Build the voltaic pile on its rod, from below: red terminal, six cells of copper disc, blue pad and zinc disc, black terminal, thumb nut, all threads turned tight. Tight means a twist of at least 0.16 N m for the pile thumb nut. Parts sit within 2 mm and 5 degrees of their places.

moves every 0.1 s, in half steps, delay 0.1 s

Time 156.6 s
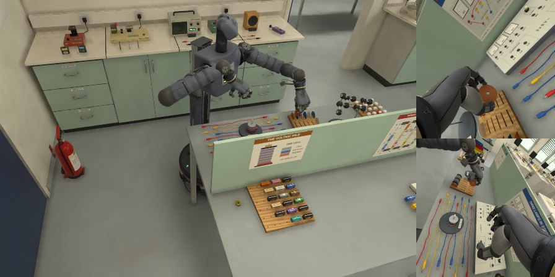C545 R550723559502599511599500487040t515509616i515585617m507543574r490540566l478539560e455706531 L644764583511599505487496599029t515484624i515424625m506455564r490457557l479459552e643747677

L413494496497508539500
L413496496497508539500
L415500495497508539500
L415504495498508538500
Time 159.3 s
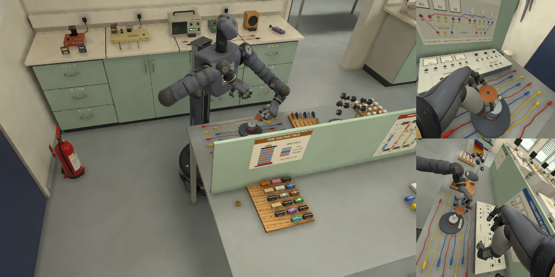C545 R550723559502599511599500487040t515509616i515585617m507543574r490540566l478539560e455706531 L587775581428570497496500600029t516484624i515424625m506455564r490457557l479459552e627776679

L465498520t499492499
L469500518
L477500513
L487504505
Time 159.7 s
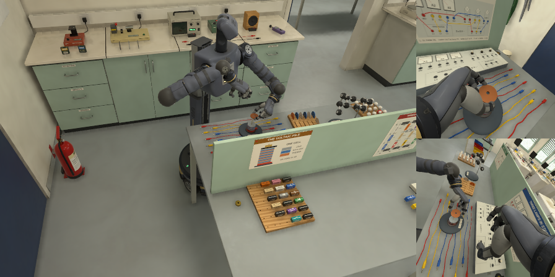C545 R550723559502599511599500487040t515509616i515585617m507543574r490540566l478539560e455706531 L581775585428570497496500600029t514484624i515424625m506455564r490457557l479459552e626777682

L492508498
L494510494
L497510495
L499508498
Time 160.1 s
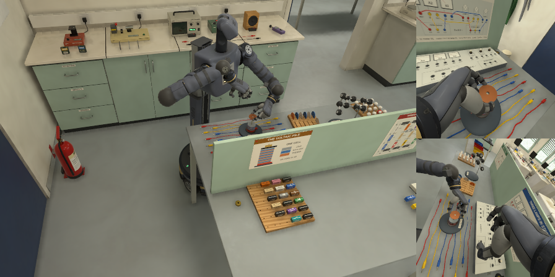C545 R550723559502599511599500487040t515509616i515585617m507543574r490540566l478539560e455706531 L579777584428570497496500600029t514484624i515424625m506455564r490457557l479459552e625778682

L501506502
Lt502492500i501507499
hold
hold
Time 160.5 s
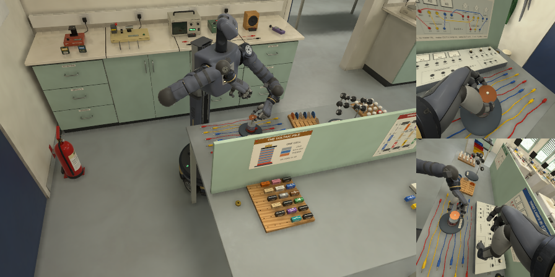C545 R550723559502599511599500487040t515509616i515585617m507543574r490540566l478539560e455706531 L579778584428570497496500600029t514484624i515425625m506455564r490457557l479459552e625779682

hold
hold
L500510500
L500526500
